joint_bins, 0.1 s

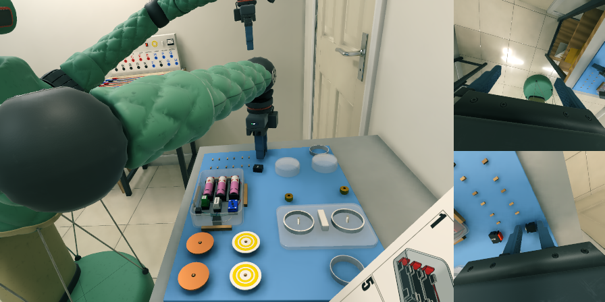R joints 105 29 -103 100 -78 82 -94, 767 -17 24, -1 0 -100, 28 96 0, 32. L joints 127 52 -109 97 113 -98 43, 763 339 258, 0 0 -100, 0 -100 0, 110. Torso joints 451. Base. Camera 738 -693 402, -9 87 -48, 99 4 -11

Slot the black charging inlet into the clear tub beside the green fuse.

128 128 128 128 128 128 128 0 128 128 128 128 128 128 128 255 128 128 128 128
